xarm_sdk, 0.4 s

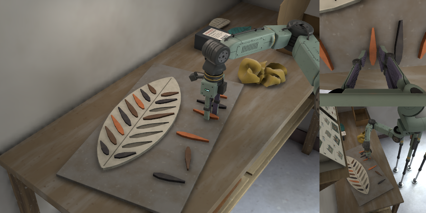R 608 96 34, 0 0 -100, 21 -98 0, 32. Base. Camera -6 1050 917, 53 -59 -61, -74 -67 1
arm.set_servo_cartesian([607.7, 96.2, 34.4, 179.9, -0.2, 11.8])
arm.set_gripper_position(230)
base.move(0.0, 0.0, 0.0)

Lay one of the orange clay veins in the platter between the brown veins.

arm.set_servo_cartesian([607.4, 96.6, 35.3, 179.9, -0.2, 11.9])
arm.set_gripper_position(96)
base.move(-0.1, -0.1, 0.0)
